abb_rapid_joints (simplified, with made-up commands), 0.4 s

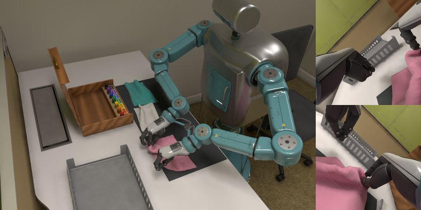R joints 87 -4 -103 84 -164 79 -79, 567 116 39, 33 7 -94, 94 7 34, 6, tips 15 32 124, 18 46 124, 4 62 124. L joints 80 64 -88 118 16 -51 79, 584 261 71, 33 -6 -94, -94 5 -34, 0, tips 12 -45 120, 24 -47 124, 3 -53 125. Torso joints 198. Base. Camera 913 838 955, -35 -67 -65, -91 42 5
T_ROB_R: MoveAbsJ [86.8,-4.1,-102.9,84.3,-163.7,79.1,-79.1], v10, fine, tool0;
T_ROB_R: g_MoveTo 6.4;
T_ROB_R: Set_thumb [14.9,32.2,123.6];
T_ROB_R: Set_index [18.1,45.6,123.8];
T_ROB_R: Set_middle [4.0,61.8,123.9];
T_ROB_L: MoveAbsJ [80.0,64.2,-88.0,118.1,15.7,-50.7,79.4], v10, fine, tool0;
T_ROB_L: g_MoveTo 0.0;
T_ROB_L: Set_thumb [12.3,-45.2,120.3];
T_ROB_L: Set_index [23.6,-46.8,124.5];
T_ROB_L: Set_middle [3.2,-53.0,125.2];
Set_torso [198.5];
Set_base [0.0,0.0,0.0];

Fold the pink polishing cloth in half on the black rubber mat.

T_ROB_R: MoveAbsJ [86.8,-4.3,-103.4,83.6,-163.6,78.5,-78.7], v10, fine, tool0;
T_ROB_R: g_MoveTo 0.0;
T_ROB_R: Set_thumb [16.1,45.5,119.5];
T_ROB_R: Set_index [19.7,36.9,120.0];
T_ROB_R: Set_middle [4.0,61.7,123.9];
T_ROB_L: MoveAbsJ [79.4,64.0,-88.0,117.6,14.6,-50.1,80.0], v20, fine, tool0;
T_ROB_L: Set_thumb [14.4,-51.4,117.8];
T_ROB_L: Set_index [22.1,-42.6,122.7];
T_ROB_L: Set_middle [3.9,-49.1,123.2];
Set_base [0.0,0.1,0.0];
